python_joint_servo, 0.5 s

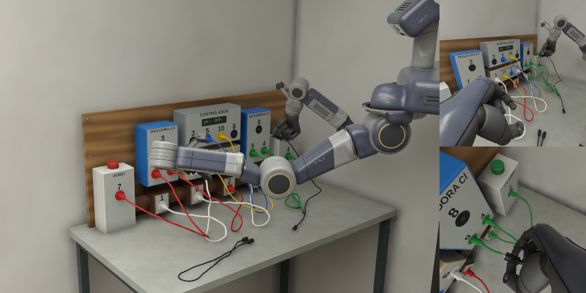R joints 40 57 -45 89 25 -112 129, 575 -324 262, 54 31 -78, -23 -84 -49, 0, tips 19 36 106, 19 57 108, 7 45 62, -10 43 56, -22 42 51. L joints 25 68 7 30 62 -116 -52, 569 258 288, -35 -58 -73, -57 75 -33, 12, tips 15 -27 124, 15 -66 125, 7 -44 74, -10 -40 66, -21 -39 59. Torso joints 644. Base. Camera -120 1574 769, 43 -87 -26, -90 -45 1
right.servo_j([0.707, 0.996, -0.785, 1.552, 0.433, -1.961, 2.250])
right.gripper.move(0.000)
right.move_thumb(0.019, 0.036, 0.106)
right.move_index(0.019, 0.057, 0.108)
right.move_middle(0.007, 0.045, 0.062)
right.move_ring(-0.010, 0.043, 0.056)
right.move_little(-0.022, 0.042, 0.051)
left.servo_j([0.445, 1.192, 0.115, 0.518, 1.084, -2.017, -0.908])
left.gripper.move(0.012)
left.move_thumb(0.015, -0.027, 0.124)
left.move_index(0.015, -0.066, 0.125)
left.move_middle(0.007, -0.044, 0.074)
left.move_ring(-0.010, -0.040, 0.066)
left.move_little(-0.021, -0.039, 0.059)
torso.move(0.644)
base.move(0.000, 0.000, 0.000)

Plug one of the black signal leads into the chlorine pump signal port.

right.servo_j([0.621, 1.113, -0.699, 1.228, 0.400, -1.839, 2.297])
right.move_thumb(0.022, 0.063, 0.085)
right.move_index(0.026, 0.030, 0.086)
right.move_ring(-0.010, 0.042, 0.056)
right.move_little(-0.021, 0.041, 0.052)
left.servo_j([0.445, 1.192, 0.115, 0.521, 1.085, -2.018, -0.907])
left.move_thumb(0.015, -0.028, 0.124)
left.move_middle(0.007, -0.043, 0.073)
